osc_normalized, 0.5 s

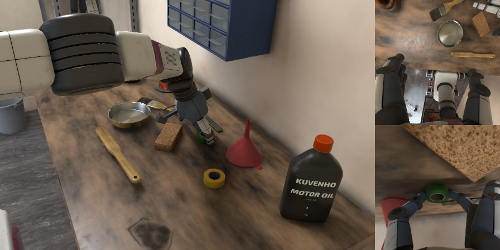R 789 -109 20, 39 -1 -92, 7 100 2, 43, tips 0 -31 145, 23 98 133, 0 29 146, -23 98 133. L 583 133 266, 0 0 -100, 0 -100 0, 126, tips 0 76 145, 23 -74 147, 0 -74 147, -23 -74 147. Camera 376 -718 522, 43 72 -54, 87 -50 2

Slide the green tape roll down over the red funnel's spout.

[0.000, -0.007, 0.076, 0.000, 0.000, 0.000, 0.57, 0.000, 0.042, -0.014, 0.000, -0.071, 0.046, 0.000, -0.053, -0.022, 0.000, -0.070, 0.046, 0.000, 0.000, 0.000, 0.000, 0.000, 0.000, -1.00, 0.000, 0.000, 0.000, 0.000, 0.000, 0.000, 0.000, 0.000, 0.000, 0.000, 0.000, 0.000]
